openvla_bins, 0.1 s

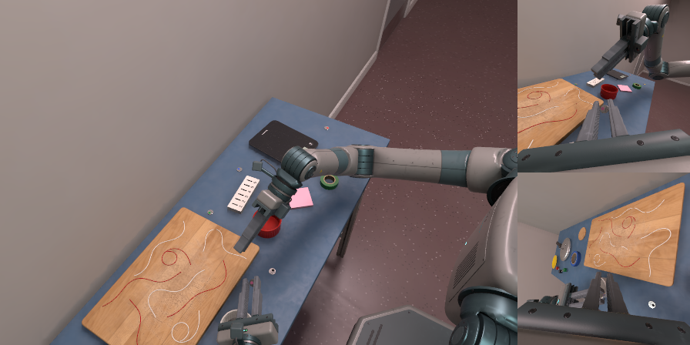R -44 189 993, -55 81 18, 34 3 94, 13. L -18 282 979, 5 -54 84, 94 -26 -22, 19. Base. Camera 1049, -2 -65 -76

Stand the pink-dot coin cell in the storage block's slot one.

128 135 128 119 129 125 26 125 122 128 135 129 125 30 128 128 128
